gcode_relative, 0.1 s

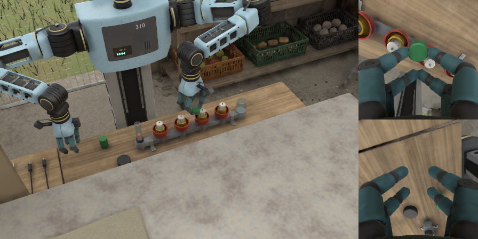R 319 -307 890, 0 0 -100, -97 26 0, 28, tips 19 -22 131, 19 22 131, -19 22 131, -19 -22 131. L 365 130 951, 1 1 -100, 43 -90 -1, 22, tips 19 19 130, 19 -19 131, -19 -6 126, -19 4 126. Base. Camera 1196 -219 1783, -67 24 -70, 37 93 -3

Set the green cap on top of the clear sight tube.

T1 G91 G1 X0.0 Y-0.3 Z-0.1 A0.0 B0.0 C0.0 S28.2
T2 G91 G1 X-6.3 Y-26.0 Z2.4 A0.0 B0.0 C0.0 S7.4
